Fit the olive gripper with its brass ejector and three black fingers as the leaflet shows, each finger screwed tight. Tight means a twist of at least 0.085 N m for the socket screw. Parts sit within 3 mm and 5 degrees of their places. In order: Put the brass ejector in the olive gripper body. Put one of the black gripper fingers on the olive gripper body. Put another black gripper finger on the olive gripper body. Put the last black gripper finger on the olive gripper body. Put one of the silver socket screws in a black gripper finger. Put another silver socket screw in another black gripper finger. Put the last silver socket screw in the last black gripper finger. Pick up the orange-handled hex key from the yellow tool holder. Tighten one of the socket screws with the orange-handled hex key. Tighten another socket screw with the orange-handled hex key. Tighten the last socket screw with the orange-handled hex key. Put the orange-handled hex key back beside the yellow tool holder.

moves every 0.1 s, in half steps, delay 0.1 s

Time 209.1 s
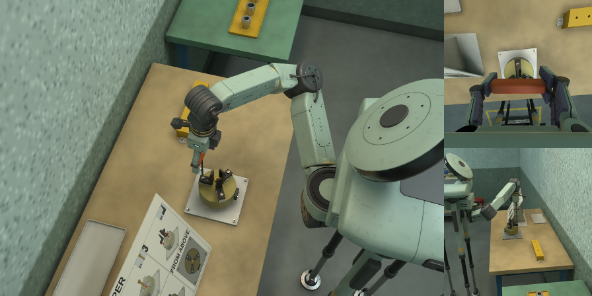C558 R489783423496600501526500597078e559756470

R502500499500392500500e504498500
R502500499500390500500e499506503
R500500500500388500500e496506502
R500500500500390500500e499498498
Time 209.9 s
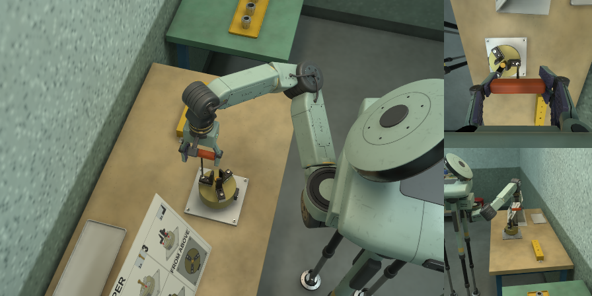C558 R489783422499600496402500519078e560756470

R502500499500390500500e494496497
R500500500501392502500e495494496
R501500502501388502500e492498498
R501500502500388500500e492498498
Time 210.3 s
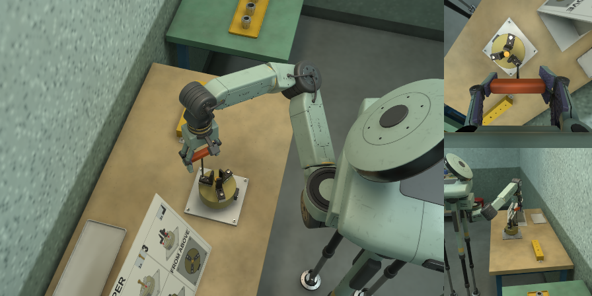C558 R489783422502600497426499433078e558756470

R500500500502394499500e497490495
R500500500502418499500e496496497
R500498500500446500500
R500502500498470501500
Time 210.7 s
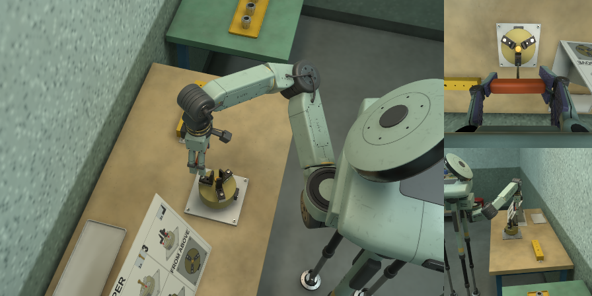C558 R489783422504600500480500402078e557755469

R500504500500490500500
R500506500
R500508500
hold
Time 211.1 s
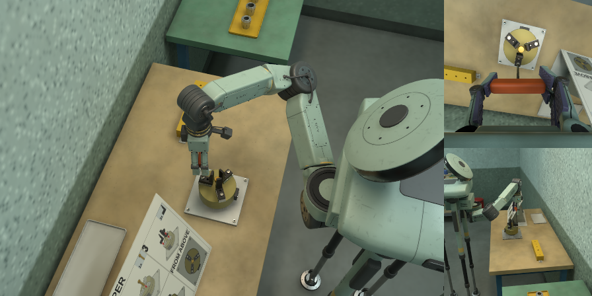C558 R489784422504600500493500400078e555757470

R500502500
R500500500
hold
R500500500500506500500
R500500500500544500500e521474493
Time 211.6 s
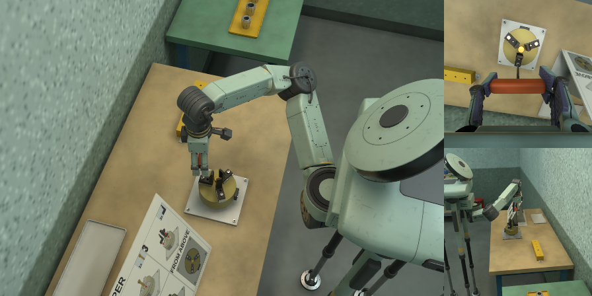C558 R489784422504600500492500400078e555758470

R500500500500586500500
R500500500500606500500
R500500500500606500500e533462486
R500500500500608500500e523478492
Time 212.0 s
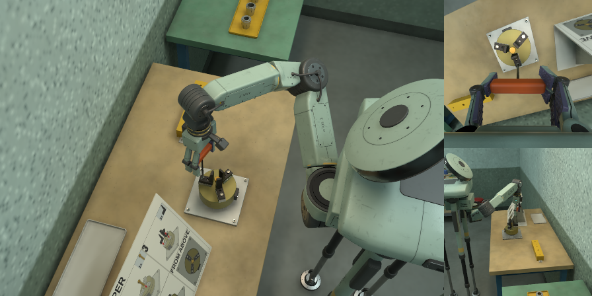C558 R489785422503600497428500430078e563748467

R499500498501610502500e514492497
R499500498502606499500e504504503
R498500501500610500500e501512506
R498500501500608500500e503508505
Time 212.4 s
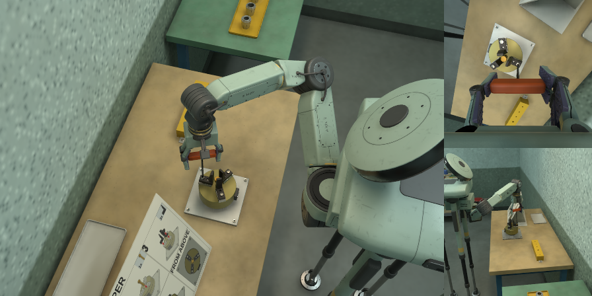C558 R489785422501600496400500493078e565748466

R498500501500610500500e507500501
R500500500501608502500e509496500
R500500500501608502500e505500502
R498500501501608502500e497506504
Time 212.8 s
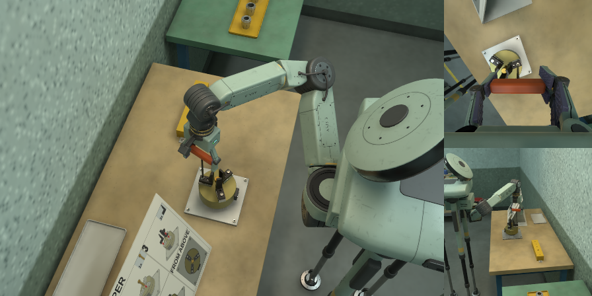C558 R489785422497600497426500568078e566748467

R498500501500610500500e496506502
R498500501500608500500e501496497
R498500501501608502500e502492495
R500500500501610502500e498494496
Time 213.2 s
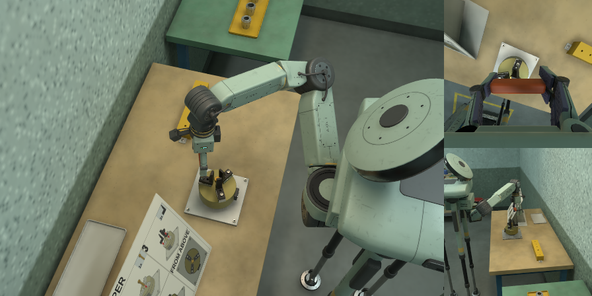C558 R489785422496600500499500600078e566748467

R500500500501608502500e495498498
R501500502500610500500e495494496
R499500503500610500500e497492495
R500500500500610500500e494496497
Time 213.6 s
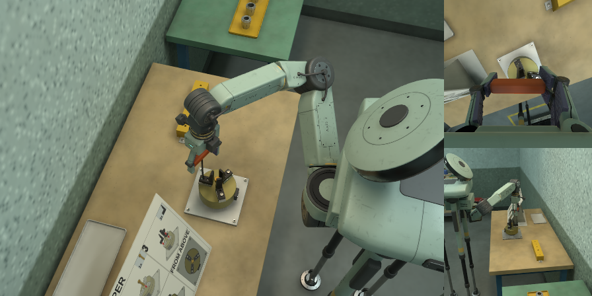C558 R489785423497600503572500569078e565747466

R500500500500608500500e492498498
R500500500500606500500e494494497
R500500500500610500500e496494497
R500500500501610502500e493500499
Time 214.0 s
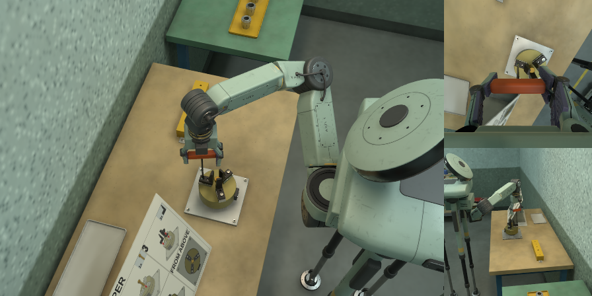C558 R489785423501600504600500496078e564746465

R500500500501602502500e497500499
R500500500500564500500e500500500
R500500500500524500500
R500500500501504502500
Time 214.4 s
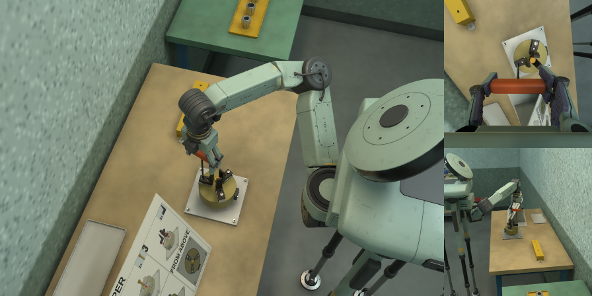C558 R489785423503600503581500441078e563746465

hold
R498500501500498500500
R498494501500490500500
R500488500501482502500
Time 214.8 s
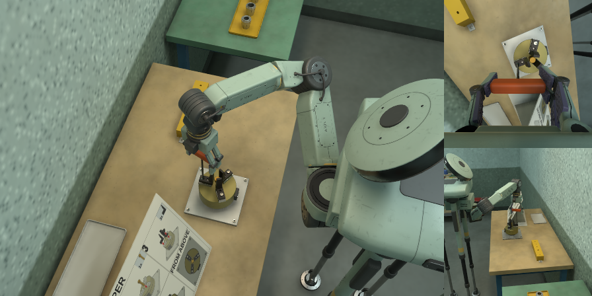C558 R489785423503600503581499441078e563746465

R500488500501472502500
R500494500500460500500
R498500501499432498500e476540518
R500500500502408499500
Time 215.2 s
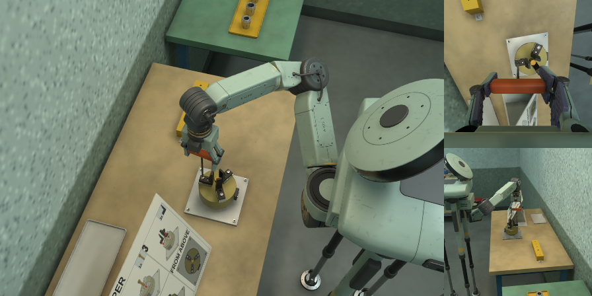C558 R489783423501600504593500464078e561748466

R500500500502394499500e486530512
R500500500500390500500e505506504
R500500500500390500500e511500503
R500500500500392500500e506504503
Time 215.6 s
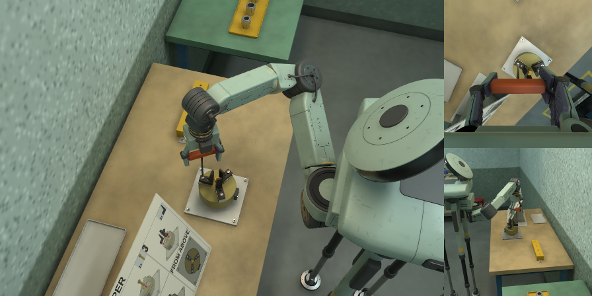C558 R489783423498600504591500541078e558754469

R499500498500392500500e505508504
R499500498500392500500e508504502
R499500498500390500500e511502503
R500500500500390500500e504506503
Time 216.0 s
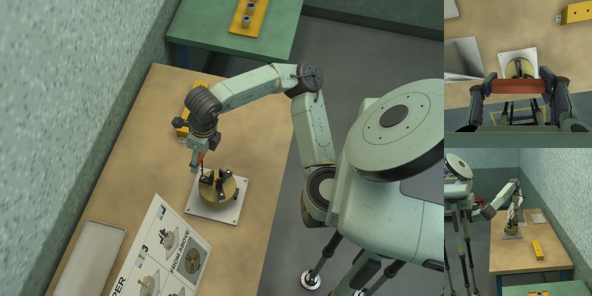C558 R489783422496600502533500594078e560755470

R500500500500390500500e502508504
R500500500500388500500e504504503
R500500500500388500500e503500501
R502500499500390500500e496504502
